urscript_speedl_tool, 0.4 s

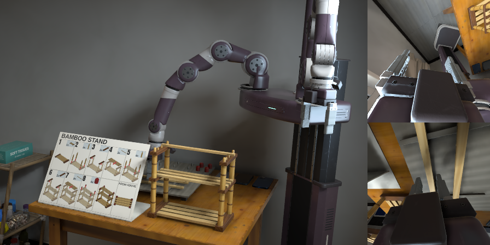R -113 624 1912, -6 99 -12, 30 13 94, 38. L 431 269 1395, 0 100 -1, -45 1 89, 94. Base. Camera 695, 1 19 98, 100 -5 0

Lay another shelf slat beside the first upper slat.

speedl(in_tool([-0.001, 0.007, 0.046, 0.00, -0.01, 0.00]), a=5) # right
rq_move(152) # right
speedl(in_tool([0.000, 0.000, 0.000, 0.00, 0.00, 0.00]), a=5) # left
rq_move(0) # left
set_base([0.000, 0.000, 0.000])
